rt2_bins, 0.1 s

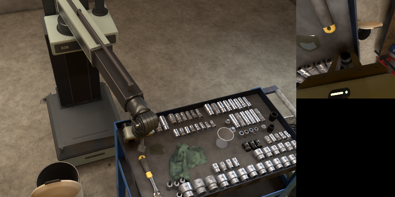R 731 105 916, -39 -10 -92, 0 -99 11, 35. Camera 1470 -147 2063, -61 26 -75, 33 94 5

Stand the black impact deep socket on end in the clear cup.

0 128 128 133 128 127 128 255
